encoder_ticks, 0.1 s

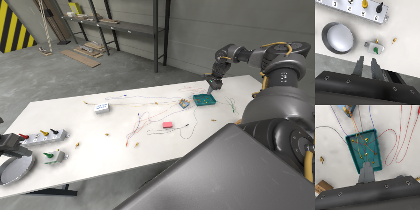R joints 116 74 -135 75 -73 12 -156, 415 -679 82, -1 0 -100, 91 -41 0, 0. L joints 111 43 -120 100 -73 13 127, 530 355 142, 0 0 -100, -31 -95 0, 22. Torso joints 727. Base. Head -32 48. Camera 117 -43 601, 57 -35 -74, -53 -85 0
3369,2885,510,2897,1220,2184,276,0,3317,2539,684,3181,1220,2195,3488,22,727,0,0,2048,1684,2593

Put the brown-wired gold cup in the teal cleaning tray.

3312,2885,544,2883,1243,2180,272,0,3319,2538,684,3181,1218,2197,3488,22,725,0,0,2048,1684,2593
